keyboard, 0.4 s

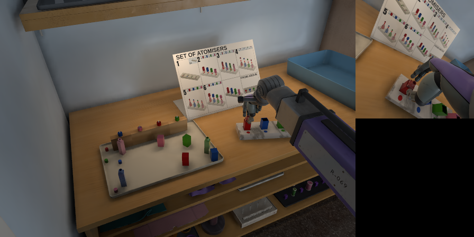R 253 583 822, -2 100 3, -2 -3 100, 30, tips 15 25 122, 24 70 123, 6 70 123, -9 30 75, -19 32 68. Base. Camera 1466, -3 57 82, 100 5 0

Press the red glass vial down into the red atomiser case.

> d7 r17 s15 k1 l1 ring 0 0 1
